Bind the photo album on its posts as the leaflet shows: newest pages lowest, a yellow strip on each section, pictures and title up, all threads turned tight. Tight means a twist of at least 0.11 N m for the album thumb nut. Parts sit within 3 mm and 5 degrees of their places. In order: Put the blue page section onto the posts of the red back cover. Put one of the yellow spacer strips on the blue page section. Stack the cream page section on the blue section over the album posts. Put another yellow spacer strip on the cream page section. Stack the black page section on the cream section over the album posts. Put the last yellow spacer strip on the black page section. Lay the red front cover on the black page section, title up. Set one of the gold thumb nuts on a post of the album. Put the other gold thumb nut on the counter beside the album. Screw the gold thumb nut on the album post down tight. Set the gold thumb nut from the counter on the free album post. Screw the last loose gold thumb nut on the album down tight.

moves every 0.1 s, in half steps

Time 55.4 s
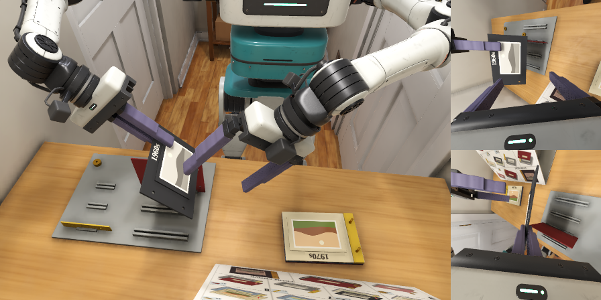C549 R471616356568573496427568503006e410565432 L492616336434575500575566511128e600569380

R506500506 L429464510485536518500
R502500503501502497500 L447474508489526513500
L464490505493514509500
L479506501
L488510500
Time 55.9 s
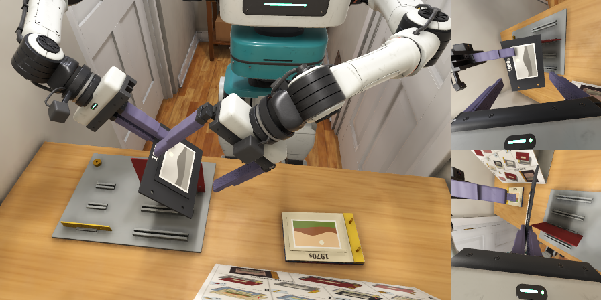C549 R471616357569572495428570506006e408566434 L481613337428569506569572494128e588573380

L493510500
L496506500
hold
hold
hold
L489512502
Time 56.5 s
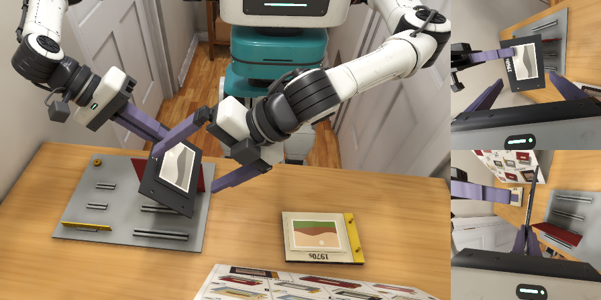C549 R471616357569572495428570506006e408566434 L480614337428569506569572494128e587574380

L476524503502498499500
L472528503
L476524503
L480522502
L482518501
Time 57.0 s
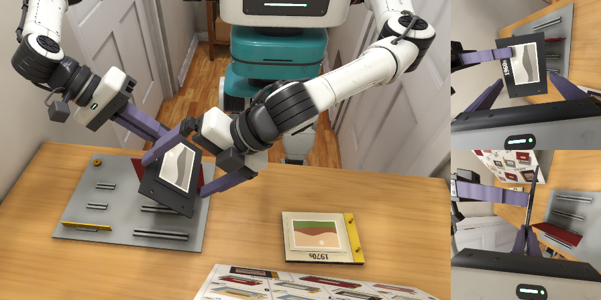C549 R471616357569572495428569506006e408566434 L474620338428569506569572495128e581577381

L488510503
L496504500
hold
hold
L500500500500500500491
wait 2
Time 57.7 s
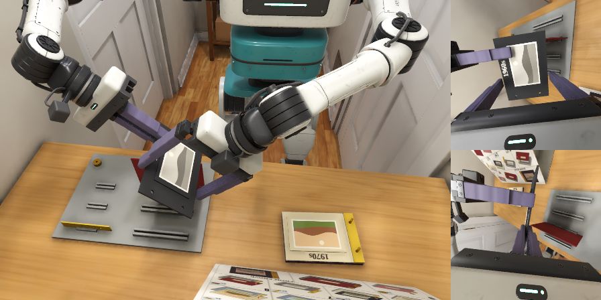C549 R471616357569572495428570506006e408566434 L473621338428569506569572495128e579578382

hold
L500500500500500500491
hold
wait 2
R500500500500502500534
hold
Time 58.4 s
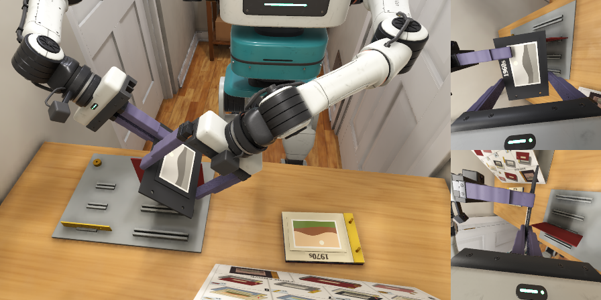C549 R471616357569572495428570506006e408566434 L472621338428569506569572495119e579578382

hold
hold
hold
hold
hold
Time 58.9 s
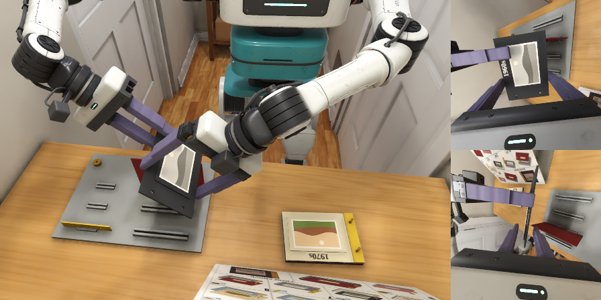C549 R471616357569572494428570506040e408566434 L472622338428570506569572495119e579578382

hold
R491490501 L509508499
R475474501 L527524498500498500500
R458472499496490505500 L550536494506488494500
R444488492489472513500 L573538489512470486500
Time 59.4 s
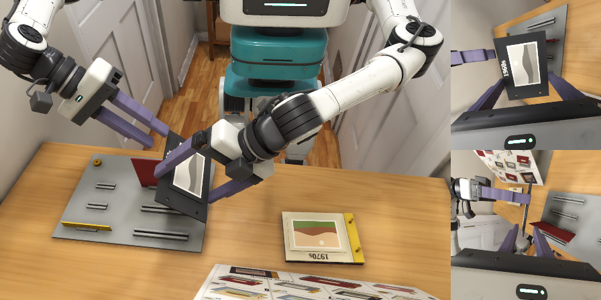C549 R464612357568574496426568500040e408565434 L480627337430572503572570502119e586579380

R439508483485456518500e532480448 L585536487518456480500
R441520479483450522500e538484443 L589532485520450479500
R443524478482450525500 L587530486522450478500
R441528479482450525500 L586530488521450476500
R442526476481450523500 L587530490521450476500
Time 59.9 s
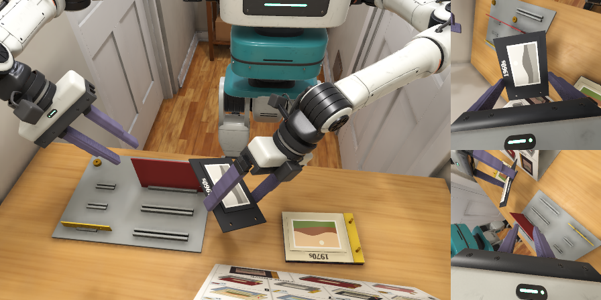C549 R448617351550586510425549455040e418563420 L504636333449585488572550549119e602570380

R441526475481450523500 L589528489522450478500
R441528475480450526500 L589528489522450478500
R440526473480450526500 L588528492521450476500e501466506
R438526474482450525500 L588528492521448476500e499474505
R440526473482450525500 L586526493521448476500
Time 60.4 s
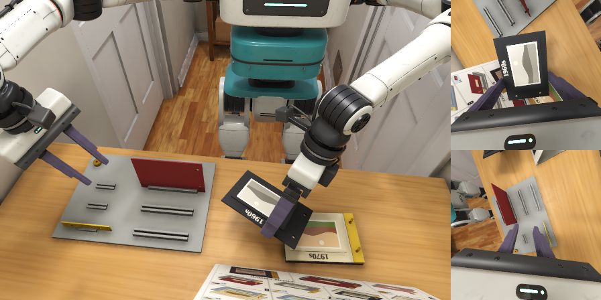C549 R431624344525596512448524418040e426563410 L529644331475596487546523586119e605561382

R440528470480450526500e511494491 L589528493521450476500
R439530469479450524500 L587528494521450476500
R443542471483454522500 L581530496518454480500
R450562474483460519500 L571538498517460481500
R465574481488470514500 L550544498512472486500
